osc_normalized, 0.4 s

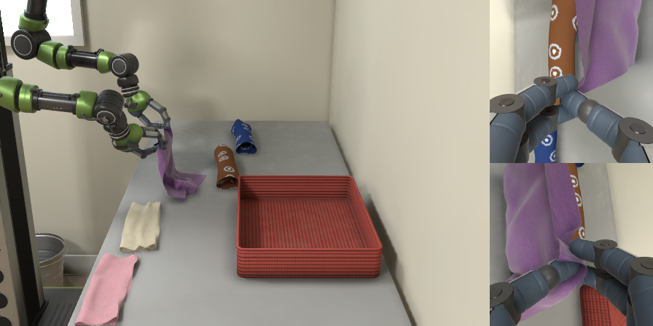R 424 -89 958, 68 59 -45, 56 -1 83, 0, tips 0 -3 140, 12 7 144, -12 7 144. L 417 112 958, 77 -21 -60, -61 1 -79, 0, tips 0 0 144, 12 -3 147, -12 0 145. Base. Camera 671 -1801 1587, 0 93 -37, 100 0 0

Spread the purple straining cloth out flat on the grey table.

[-0.133, 0.004, -0.139, -0.015, 0.019, -0.017, 1.00, 0.000, 0.000, 0.000, 0.000, 0.000, 0.000, 0.000, 0.000, 0.000, -0.145, -0.001, -0.139, 0.013, 0.014, 0.026, 1.00, 0.000, 0.000, 0.000, 0.000, 0.000, 0.000, 0.000, 0.000, 0.000, 0.000, 0.000, 0.000]
